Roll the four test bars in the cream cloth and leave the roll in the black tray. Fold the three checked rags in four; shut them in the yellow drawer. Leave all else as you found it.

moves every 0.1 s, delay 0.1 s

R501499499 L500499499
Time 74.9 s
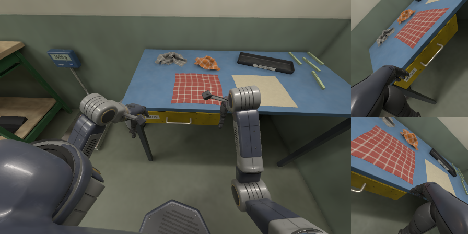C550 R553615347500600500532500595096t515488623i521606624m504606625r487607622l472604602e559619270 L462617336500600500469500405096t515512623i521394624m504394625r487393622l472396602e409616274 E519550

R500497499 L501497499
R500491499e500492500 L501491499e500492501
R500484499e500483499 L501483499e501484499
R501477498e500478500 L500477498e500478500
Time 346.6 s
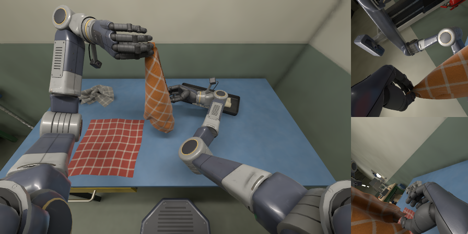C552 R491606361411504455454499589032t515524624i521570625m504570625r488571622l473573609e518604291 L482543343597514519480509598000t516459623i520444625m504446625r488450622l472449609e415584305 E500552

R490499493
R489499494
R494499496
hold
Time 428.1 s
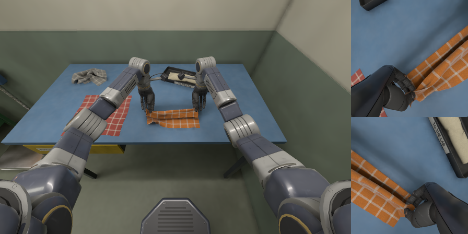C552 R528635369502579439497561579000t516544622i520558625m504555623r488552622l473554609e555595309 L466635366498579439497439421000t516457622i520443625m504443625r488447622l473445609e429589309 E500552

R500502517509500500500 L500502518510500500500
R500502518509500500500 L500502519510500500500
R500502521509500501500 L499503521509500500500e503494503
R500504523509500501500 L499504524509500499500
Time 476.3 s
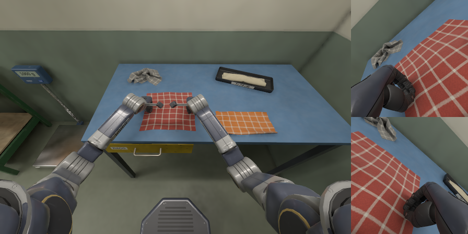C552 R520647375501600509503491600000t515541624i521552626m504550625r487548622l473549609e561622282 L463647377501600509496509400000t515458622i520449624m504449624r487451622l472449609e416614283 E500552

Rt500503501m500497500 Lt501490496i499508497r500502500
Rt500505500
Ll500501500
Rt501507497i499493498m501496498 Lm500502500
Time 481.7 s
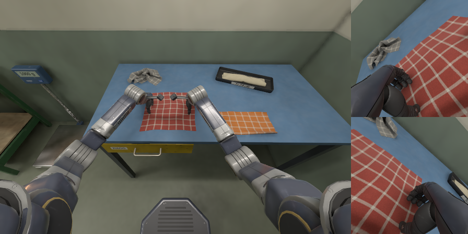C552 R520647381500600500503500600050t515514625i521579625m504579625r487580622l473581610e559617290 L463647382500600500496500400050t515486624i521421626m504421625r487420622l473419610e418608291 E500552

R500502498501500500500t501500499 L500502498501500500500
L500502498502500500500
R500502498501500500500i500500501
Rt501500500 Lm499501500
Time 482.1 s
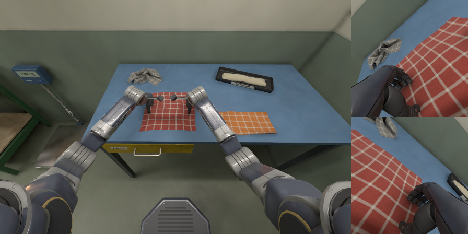C552 R520647381500600501503499600051t515514624i521580625m504580625r487580622l473581610e560617290 L463647382500600502496502400051t514485624i521421626m505419625r487420622l473419610e418609290 E500552

hold
Rt501500501i500499500 L500502499
Rr500497500l500498500 Lt501498500i500502500m500503500r500502500l500502499
Rt501507500i500496499m500498500r500494500l500495500 Lt501494500i500504500m500501500r500505500l500505499
Rt501514498i500493499m500496499 L500503499t501487498i500507499m500503499r500505500
Rt501519497i500491499m500495499l500496500 Lt502481497i500510498m500504499r500505500l500504500
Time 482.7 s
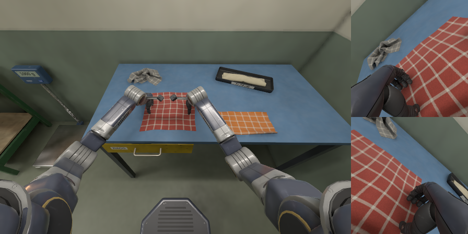C552 R520647381500600501503499600049t515515624i521578625m504579625r487577622l473579610e560617290 L463647382500600501496501400048t515485624i521422626m504422625r487422622l473421609e418609290 E500552

R501502500501500500500t501516497i500492499m500494499r500497500l500496500 Lt502483497i500509499m500505500r500504500l500503500
Rt501510498i500493499m500494500r500495500l500495500 L500502499501500500500t501489498i500507499m500505500r500504500l500504500
R500501498t501506499i500494499m500494500r500494500l500495500 Lt500493499i500506500m500505500r500505500l500505500
R500501498t500505500i500494500m500495500r500494500l500495500 Lt500495499i500506499m500505500r500505500l500505500
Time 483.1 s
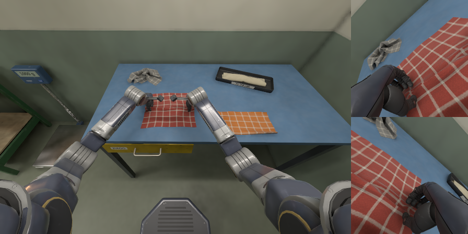C552 R520647381500600502503498600021t516534621i521568624m504572624r487572622l473573609e560618289 L463647382500600502496502400021t517465621i521432624m504427624r487428622l472426609e418609290 E500552

Rt500504500i500495500m500496500l500496500 Lt500496499i500505499m500505500r500505500l500505500
R501501499501500500500t500504499i500495500m500496500r500496500l500496500 L500501498500500500500t500497500i500505500m500504500r500505500l500505500
Rt500504499i500495499m500496500r500496500l500496500 Lt500497500m500503500
Rt500504499r500496500l500496500 L500501498501500500500t500497499i500503499m500503500r500503500l500503500
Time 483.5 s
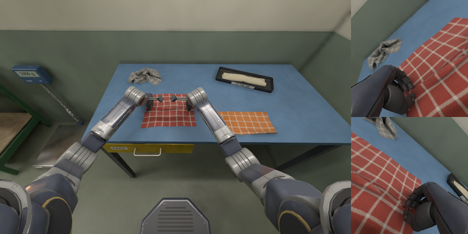C552 R520647381500600503503497600010t516539621i521562624m504566624r487566622l473568610e560618288 L463647382500600503496503400009t517460621i521438623m504434624r487435622l472433609e418609289 E500552

Ri500497500m500497500r500497500l500497500 Lt500496499i500504499m500503500r500503500l500504500
Rt500503500i500497500r500497500l500497500 Lt500496499m500503500r500503500
R500500499501500500500t500503500m500498500
Rt500504499i500497499m500497500r500497500l500497500 Lt500496499i500503499m500502500r500502500l500502500
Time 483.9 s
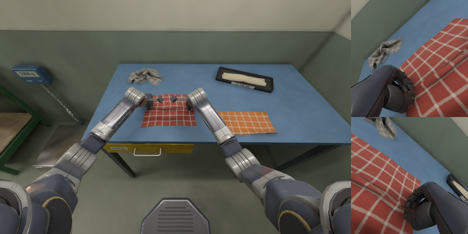C552 R520647381500600503503497600003t516542620i521558624m504562624r487561622l473563610e560618288 L463647382500600504496504400003t517457620i521441623m504438624r487439622l472437609e418610289 E500552

Rt500505499i500496499m500497500 L500501499501500500500i500504499m500502500r500502500
R500501499501500500500m500497500r500498500l500498500 Lt500496499
Ri499495499r500498500l500498500 Lt500495499r500502500l500501500
Rt500506498m500497500r500498500l500498500 Li499505499m500502500
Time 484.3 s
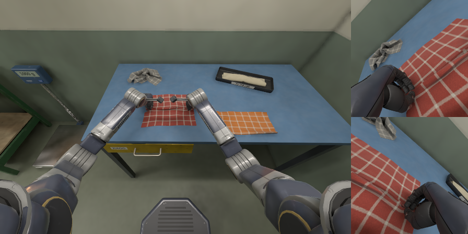C552 R520647381500600505503495600001t516543621i521558624m504560624r487558622l473560610e560619288 L463647382501600505496505400002t517457621i521442623m504439624r487441622l472439609e418610288 E500552

R500501499501500500500i499494499r500498500l500498500 L500501499501500500500l500501500
Rm500497499 Lt500494498r500501500l500502500
R501501498501500500500t501507497i500494498m500497499r500498500l500498500 L500501498501500500500i500506499m500502500r500502500
Rt501508497i500493498m500497499
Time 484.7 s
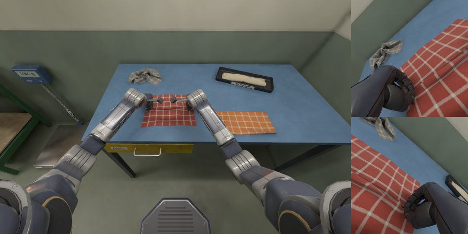C552 R520647381500600506503494600000t516543621i520557624m504559624r487556622l473558610e560619287 L463647382501600506496506400001t516457621i520442624m504440624r487442622l472441609e418611288 E500552

Lt500493497i500507498m500503499
Lr500501500l500501500
Rm500497499r500499500l500499500
Rt501509497 Lt500492497
Rm500497499
R500501499i500493498 L500501499i500507498
R500499499r500499500 L500498499l501501500
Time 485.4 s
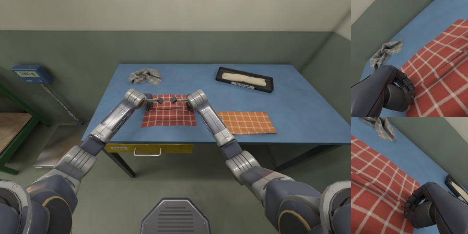C552 R520647381500600507503493600000t516543622i521557625m504558624r487554622l473556610e560619287 L463647382501600507496507400000t516457621i521442625m504442624r487445622l472443609e418611287 E500552

R500495499m500496499l500499500 L500495499r500501500
R501492499t501509497i499492497 L501491499m500502500
R501489499 L501489499i499508497
R501487499t501510496i500491497r500499500 L501487499t500492497e497493506
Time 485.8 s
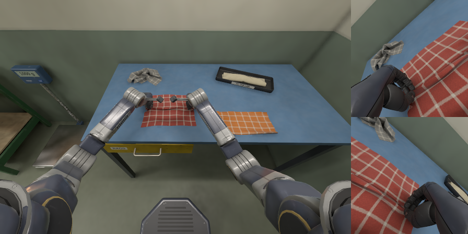C552 R520645380500600507503493600000t516543622i521557625m504556625r487553622l473555610e560619287 L463645381501600507496507400000t516457621i521442625m504443624r487446622l473443609e418611287 E500552

R501486499i500491497m500497499l499499500 L501486499l500501500
R501484499e503493508 L501485499500499500500t501491497
R502482500499500500500 L502483500
R503480501m501497499r500499500 L503480500499499501500
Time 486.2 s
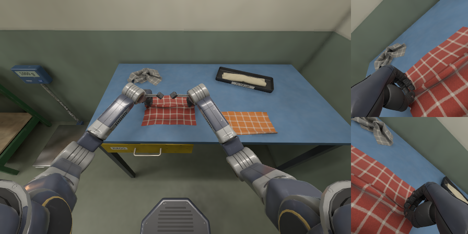C552 R520638381500600507503493600000t516543622i521556625m504556625r487552622l472554610e561617289 L463639382501600507497507400000t516456622i521442625m504443624r487446622l473444609e417608289 E500552

R504478501499499500500 L504478500r500501500
R505476501499499500500t501511496 L505476500499500500500m500502499
R506476501499499500500 L505476500498499500500
R506477501499499500500i499491497l500499500 L506476500
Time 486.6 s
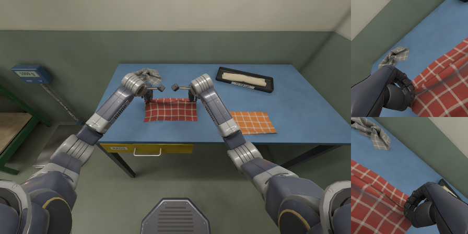C552 R522629381500600505502495600000t516543622i521556625m505556625r487551622l472554610e561614293 L465629382500600505498505400000t516456622i521442625m504443624r487447622l473444609e417604294 E500552

R507478502499499500500m500496498 L507478500499499500500
R508480501 L508480500e502486512
R510482500499500500500 L509482500499500500500
R511482500 L511482500499500500500
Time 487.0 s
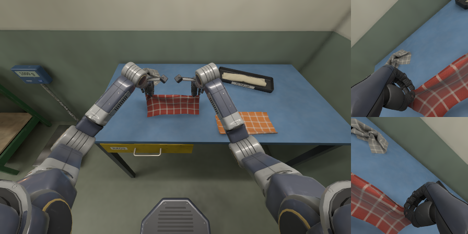C552 R525620382500600504501496600000t516543623i521556625m504555625r487551622l472553610e562610297 L468620382500600503499503400000t516456622i521442625m504444624r487447622l473444609e418598299 E500552

R513482501499499500500 L513482500
R516483501 L515483500499499500500
R518484501499500500500 L518483500
R520484501499500500500 L520484500499500500500
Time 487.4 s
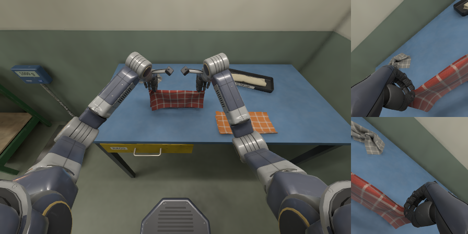C552 R532612383500600502500498600000t516543623i521556625m504555625r487551622l472553610e564606300 L474612383500600502500502400000t516456622i521442625m504444624r487447622l473444609e422593304 E500552

R521484500499499500500 L520485500499500500500
R522485500 L521485500
R521487500499500500500 L521486499499499500500
R514492500 L513492499
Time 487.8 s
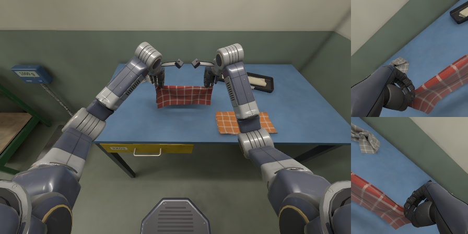C552 R541606384500600501500499600000t516543623i521556625m504555625r487551622l472553610e568603302 L483606383500600500500500400000t516456622i521442625m504444624r487447622l473444609e428588309 E500552

hold
hold
hold
hold
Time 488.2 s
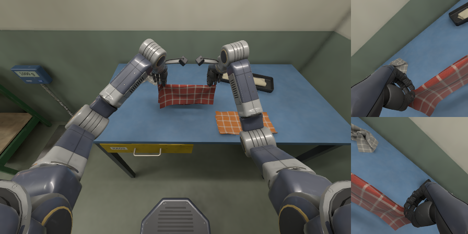C552 R543605384500600500500500600000t516543623i521556625m504555625r487551622l472553610e569602302 L485605383500600500501500400000t516456622i521442625m504444624r487447622l473444609e431586310 E500552

hold
hold
L499499499
hold
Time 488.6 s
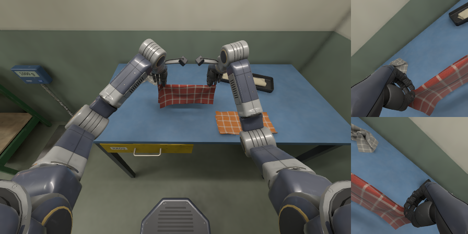C552 R543605384500600500500500600000t516543623i521556625m504555625r487551622l472553610e569602302 L485605383500600500501500400000t516456622i521442625m504444624r487447622l473444609e431586310 E500552

hold
hold
hold
hold
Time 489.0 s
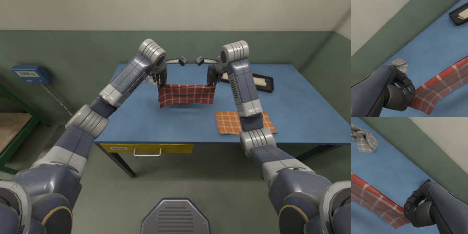C552 R543605384500600500500500600000t516543623i521556625m504555625r487551622l472553610e569602302 L485605383500600500501500400000t516456622i521442625m504444624r487447622l473444609e431586310 E500552

hold
hold
hold
hold
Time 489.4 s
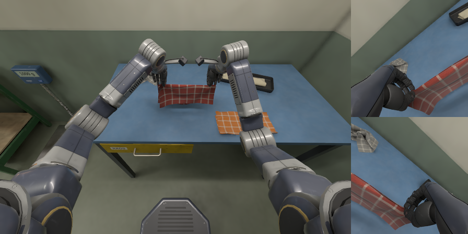C552 R543605384500600500500500600000t516543623i521556625m504555625r487551622l472553610e569602302 L485605383500600500501500400000t516456622i521442625m504444624r487447622l473444609e431586310 E500552

hold
hold
hold
hold
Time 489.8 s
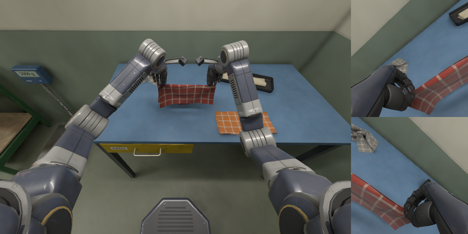C552 R543605384500600500500500600000t516543623i521556625m504555625r487551622l472553610e569602302 L485605383500600500501500400000t516456622i521442625m504444624r487447622l473444609e431586310 E500552

hold
R500507499 L500508498
R500516499 L500516498
R500519499e503508493 L499518499e497507496
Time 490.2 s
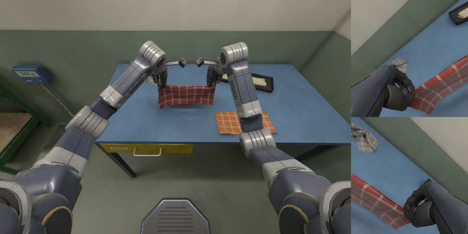C552 R543607384500600500500500600000t516543623i521556625m504555625r487551622l472553610e569602302 L485607383500600499501499400000t516456622i521442625m504444624r487447622l473444609e431587310 E500552

R500516498 L499516499501500500500
R500513493502500500500 L500514494502500500500
R500511487504500500500 L500511487504500500500
R500510481505500500500 L499510480505500500500
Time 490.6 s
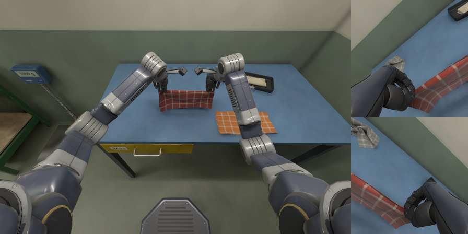C552 R543614382500600502500498600000t516543623i521556625m504555625r487551622l472553610e570607297 L485614382500600502501502400000t516456622i521442625m504444624r487447622l473444609e429591307 E500552

R500509476505500500500 L499510476505500500500
R499509475504500500500 L499509475504500500500
R500510476504500500500 L500509476504500500500
R500510479505500500500 L500510479505500500500e492514486
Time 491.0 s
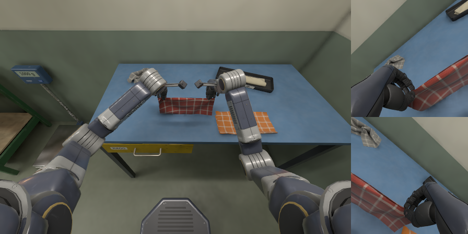C552 R543619373500600509500491600000t516543623i521556625m504555625r487551622l472553610e570616288 L485619372500600509501509400000t516456622i521442625m504444624r487447622l473444609e425600301 E500552

R500511482505500500500 L500511482505500500500
R500511483505500500500 L500511483505500500500
R500511484504500500500 L500512484504500500500
R500511484504500500500 L500512484504500501500
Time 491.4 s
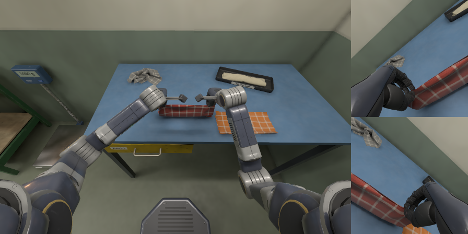C552 R543624365499599517500483599000t516543623i521556625m504555625r487551622l472553610e569624276 L485624365500599517501517401000t516456622i521442625m504444624r487447622l473444609e422606294 E500552

R500512484505500499500 L500512484505500501500
R500512484505500499500 L500512484505500500500
R500512484505500500500 L499512484505500500500
R500513483506500500500 L499512483506500500500e495513479
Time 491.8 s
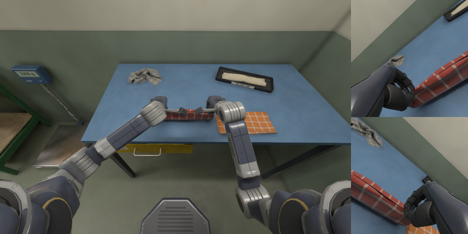C552 R543629359500597524500476597000t516543622i521556625m504555625r487551622l472553610e565630263 L485629359499597524501524403000t516456622i521442625m504444624r487447622l473444609e421613287 E500552

R500513482507500500500 L500513482506500500500
R500513482507500500500 L500514482507500500500
R500514482507500500500 L500514482507500500500
R500514482507500500500 L500513482506500500500
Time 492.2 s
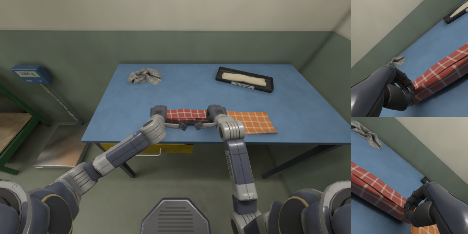C552 R543635352500594534500466594000t516543622i521556625m504555625r487551622l472553610e557633245 L485635352499594534501534406000t516456622i521442625m504444624r487447622l473444609e419620276 E500552

R500513482506500500500 L500513481506500500500
R501512482506500500500 L500512481507500500500e494506475
R500511481507500500500 L500511482507500500500
R500510481507500500500r500499500 L500510482507500500500
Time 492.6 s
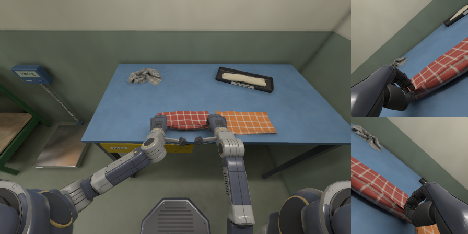C552 R543640345500590543500457590000t515546622i521554625m504553624r487551622l472553610e547632228 L485641344499590544501544410000t516456622i521442625m504444624r487447622l473444609e418624263 E500552

R500509483506500500500i500492497 L500509482506500500500
R500506489504500500500t500497503i500497501m500498502r500496500l500496500 L500506489503500500500
hold
Rm500500501r500501500l501501500
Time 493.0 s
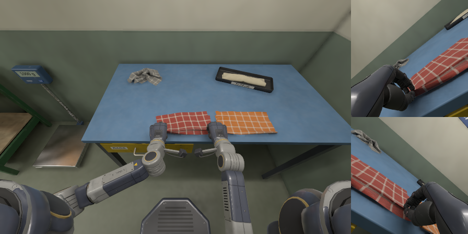C552 R543644340500587550500450587000t515544624i521554626m504553625r487549622l472551610e540627216 L485644339500586550501550414000t516456622i521442625m504444624r487447622l473444609e414623259 E500552

Rt501506498i500493498m500498499
Rt500504498i500495498
L500499498
Rt501504499
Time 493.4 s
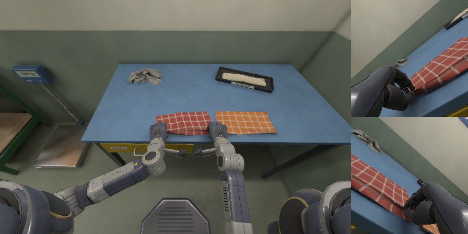C552 R543644340500587550500450587000t515543624i521552626m504551625r487551622l473553610e540627215 L485644339500587550501550413000t516456622i521442625m504444624r487447622l473444609e414623259 E500552

hold
Rt501504499
R500498499498500500500t500500499i500499499m500502500r500503500l499503500 L500499499497500500500t500498499i500505498m501498500r500496500l499497501
R500497499495500500500t500492500i500508501m500508500r500510500l500505500 L500499499494500500500t499510502i500496500m500492501r500489500l499489501
R500498499496500500500t500487500i500511501m500509500r500514500l498513500 L501499499495500500500t499519502i500489500m500487501r500484500l498486500
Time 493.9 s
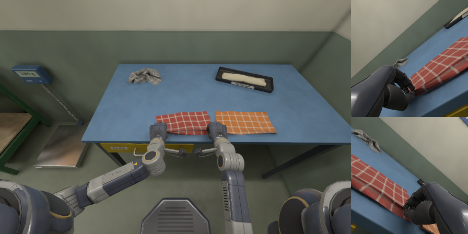C552 R543643340500587549500451587000t515543624i521553626m504552625r487551622l473554610e540627216 L485644339500588548501548412000t516456622i521442625m504443624r487446622l473444609e414624259 E500552

R500499499t500487501i500511500m500512501l500508499 Lt499520502i500487501m500489501l500489500
Rm500508500r500506500l501506499 Lt500512501r500493500l501492499
Rl501504500 Li500497500
Lr500499500l501498500
